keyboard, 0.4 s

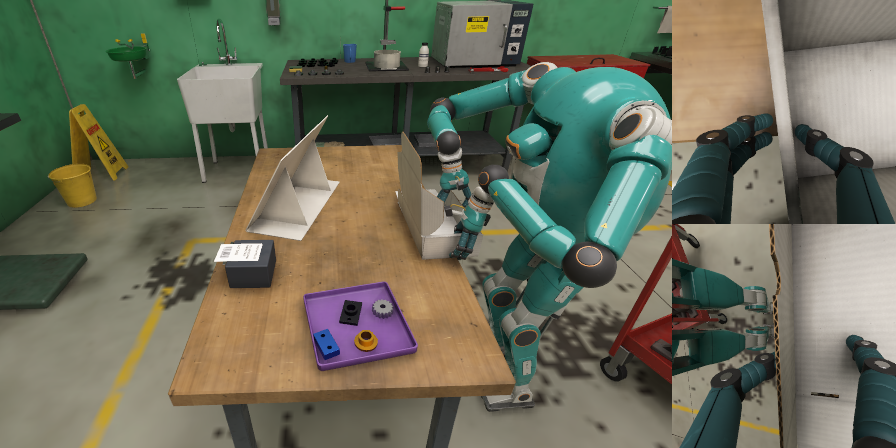R 391 664 1094, 23 95 -19, -97 22 -9, 67, tips 0 -3 141, 12 75 146, -12 87 140. L 331 668 897, -26 97 2, 9 0 100, 24, tips 0 21 145, 12 -20 146, -12 -20 147. Base. Camera 1495, -1 54 84, 100 2 0

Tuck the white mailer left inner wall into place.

R> x15 L> x15 thumb 0 -6 0 index 0 5 0 middle 0 6 0
